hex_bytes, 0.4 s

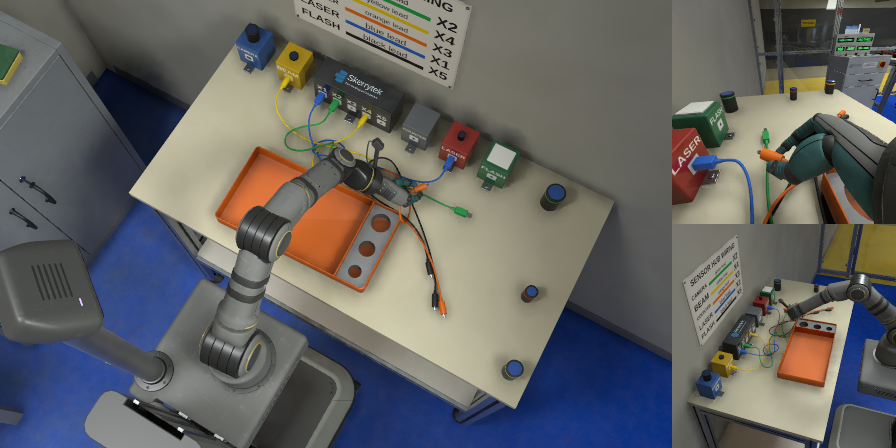R 137 1549 641, 61 69 39, 54 0 -84, 4, tips 14 27 104, 13 50 105, 5 38 52. Base. Camera 1619, -3 94 34, 100 3 0

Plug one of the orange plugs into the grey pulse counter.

8815B288BAA681F588FFF7FB8157F58087F37F3800800800800800800
